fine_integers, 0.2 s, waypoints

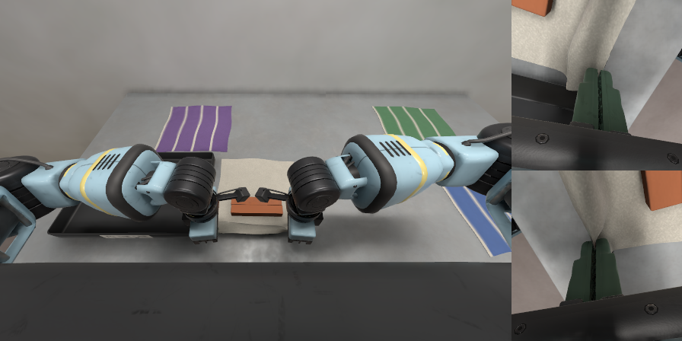R 318 -96 845, -8 -1 -100, 99 -10 -8, 2. L 319 108 845, -7 1 -100, -99 -11 7, 1. Base. Head 0 55. Camera 181 0 1311, 57 0 -82, 0 -100 0
31770,-9563,84544,-22918,-20763,965,178,31933,10830,84455,23043,-20722,-878,116,0,0,0,-13,9600

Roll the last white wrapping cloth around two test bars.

33770,-9565,86044,-21984,-20573,2224,0,33933,10827,85955,22026,-20644,-2141,0,-19,2,6,134,9512
